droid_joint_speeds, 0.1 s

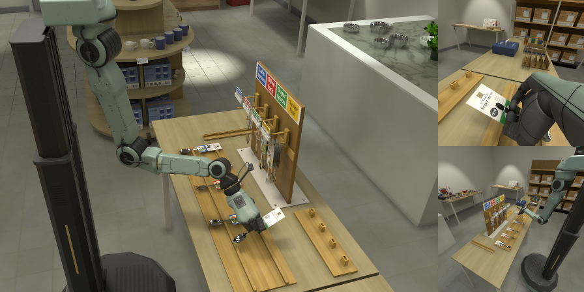R joints 26 6 91 156 56 -104, 596 -305 97, 49 2 -87, 7 -100 2, 0, tips 22 44 129, 25 67 131, 8 54 76, -13 51 67. Torso joints 771. Base. Camera 227 -1398 1201, 15 82 -55, 99 -17 2

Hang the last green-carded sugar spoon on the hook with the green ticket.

[-0.42, -0.39, 0.32, -0.29, -0.41, 0.91, 1.00, 0.000, 0.000, 0.000, 0.000, 0.000, 0.000, 0.000, 0.000, 0.000, 0.000, 0.000, 0.000, 0.000, 0.000, 0.000, 0.00]
